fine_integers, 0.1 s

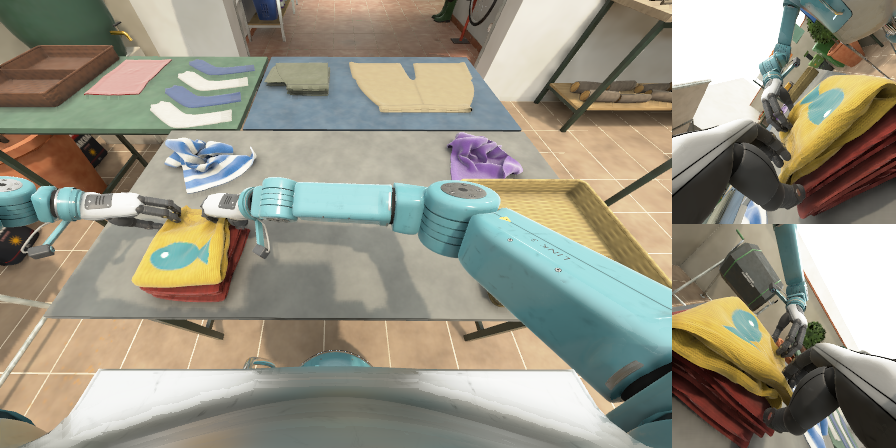R 450 260 890, 25 33 -91, 17 91 38, 36, tips 15 21 124, 21 73 125, 4 72 125. L 450 406 889, 25 -33 -91, -19 91 -38, 36, tips 15 -21 124, 21 -73 125, 4 -73 125. Base. Head 0 56. Camera 146 0 1331, 56 0 -83, 0 -100 0
44972,26026,88980,3237,28536,5364,3648,1549,2094,12418,2092,7252,12541,426,7232,12510,45030,40638,88934,-3515,28522,-5352,3619,1493,-2148,12428,2088,-7260,12539,406,-7273,12537,0,0,0,13,9792

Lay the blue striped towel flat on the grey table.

44970,25917,89094,3235,28536,5367,3630,1539,2108,12418,2083,7309,12512,416,7282,12516,45021,40731,88973,-3517,28524,-5352,3586,1469,-2174,12430,2097,-7294,12523,426,-7348,12562,-1,0,0,30,9767
